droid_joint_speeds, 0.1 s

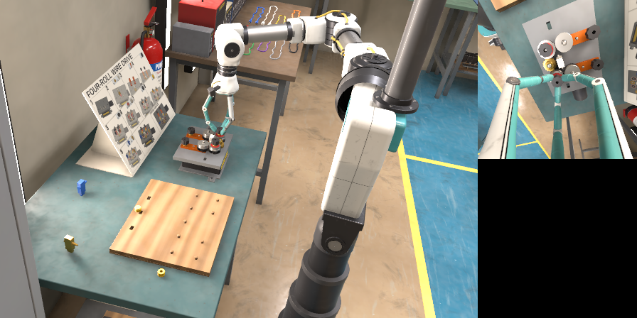R joints 87 78 -95 107 -94 82 -108, 425 -381 121, 0 0 -100, 73 -68 0, 19, tips 0 -16 199, 13 8 199, -13 9 199. Torso joints 436. Camera 86 879 918, 17 -80 -57, -95 -29 12

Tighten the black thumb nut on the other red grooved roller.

[-0.10, 0.00, 0.11, -0.02, 0.01, 0.01, 1.93, 0.98, 0.000, 0.000, 0.000, 0.004, -0.011, 0.006, 0.000, 0.000, 0.000, 0.000]
